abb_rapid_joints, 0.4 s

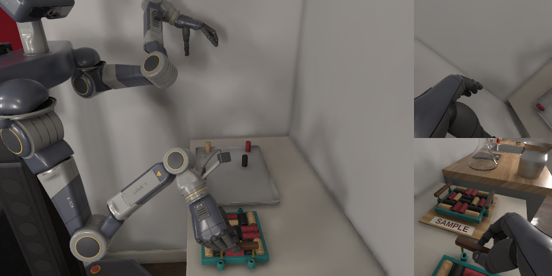R joints 27 28 -30 102 -26 -97 96, 541 -343 944, 54 0 -84, -1 -100 -1, 1, tips 18 36 124, 18 59 125, 7 45 63, -10 43 56, -22 42 51. L joints -22 105 43 98 -54 -115 -64, 490 304 1288, 31 8 -95, -95 12 -30, 96, tips 15 12 123, 21 -106 124, 4 -106 125, -13 -107 122, -28 -104 102. Torso joints 577. Base. Camera 464 -827 1471, 3 89 -45, 100 -5 -2
T_ROB_R: MoveAbsJ [26.9,27.5,-30.1,102.1,-25.8,-97.4,95.6], vmax, fine, tool0;
T_ROB_R: g_MoveTo 1.0;
T_ROB_R: Set_thumb [17.9,36.0,124.5];
T_ROB_R: Set_index [17.5,58.9,125.3];
T_ROB_R: Set_middle [6.5,45.0,62.6];
T_ROB_R: Set_ring [-10.4,43.1,55.6];
T_ROB_R: Set_little [-21.9,41.7,50.8];
T_ROB_L: MoveAbsJ [-22.1,104.7,42.9,98.2,-53.7,-115.2,-63.7], vmax, fine, tool0;
T_ROB_L: g_MoveTo 96.0;
T_ROB_L: Set_thumb [15.1,12.0,123.1];
T_ROB_L: Set_index [21.1,-105.7,124.2];
T_ROB_L: Set_middle [4.0,-106.2,125.3];
T_ROB_L: Set_ring [-12.5,-106.9,121.5];
T_ROB_L: Set_little [-28.1,-104.4,102.2];
Set_torso [577.3];
Set_base [0.0,0.0,0.0];

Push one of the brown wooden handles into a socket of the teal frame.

T_ROB_R: MoveAbsJ [27.3,27.5,-30.5,101.1,-25.2,-97.1,92.8], vmax, fine, tool0;
T_ROB_R: g_MoveTo 0.0;
T_ROB_R: Set_thumb [20.5,57.5,116.1];
T_ROB_R: Set_index [19.7,38.9,116.6];
T_ROB_R: Set_middle [6.5,45.0,62.5];
T_ROB_R: Set_ring [-10.2,42.6,55.7];
T_ROB_R: Set_little [-21.3,41.0,51.0];
Set_base [-0.2,0.1,0.0];
